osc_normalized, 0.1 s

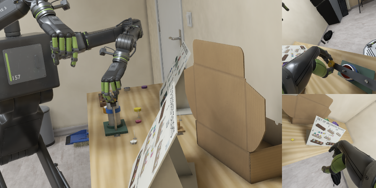R 583 -59 351, -1 -11 -99, 97 22 -3, 39, tips 15 10 125, 15 83 125, 6 44 74, -10 41 66, -22 39 59. L 412 201 145, 2 0 -100, -34 94 -1, 18, tips 14 -29 124, 24 -64 126, 6 -60 125, -10 -42 56, -22 -41 51. Base. Camera 1622 -567 525, -77 58 -25, 62 78 -10

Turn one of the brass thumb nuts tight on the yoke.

[0.000, 0.000, 0.000, 0.000, 0.000, 0.000, 0.19, 0.000, 0.000, 0.000, 0.000, 0.000, 0.000, 0.000, 0.000, 0.000, 0.000, 0.000, 0.000, 0.000, 0.000, 0.000, 0.000, 0.000, 0.000, 0.006, 0.004, -0.322, 0.92, 0.000, 0.000, 0.000, 0.000, 0.000, 0.000, 0.000, 0.000, 0.000, 0.000, 0.000, 0.000, 0.000, 0.000, 0.000, 0.000, 0.000, 0.000]
